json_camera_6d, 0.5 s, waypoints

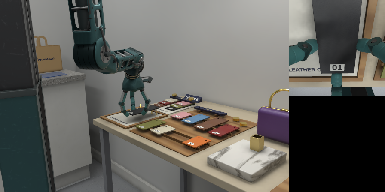R -42 63 1191, 5 97 25, 14 24 -96, 60, tips 0 -38 152, 34 20 153, -32 19 152. Base. Camera 1193, -4 -97 -24
{"arm": {"position": [-0.042, 0.063, 1.191], "rotation": [0.988, -0.084, 0.128, 0.145, 0.239, -0.960], "gripper": 0.060, "thumb": [0.000, -0.038, 0.152], "index": [0.034, 0.020, 0.153], "middle": [-0.032, 0.019, 0.152]}, "base": [0.000, 0.000, 0.000]}

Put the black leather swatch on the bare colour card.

{"arm": {"position": [-0.041, 0.071, 1.193], "rotation": [0.988, -0.084, 0.128, 0.144, 0.240, -0.960], "gripper": 0.046, "thumb": [0.000, -0.032, 0.151], "index": [0.026, 0.014, 0.150], "middle": [-0.025, 0.016, 0.150]}, "base": [0.000, 0.000, 0.000]}
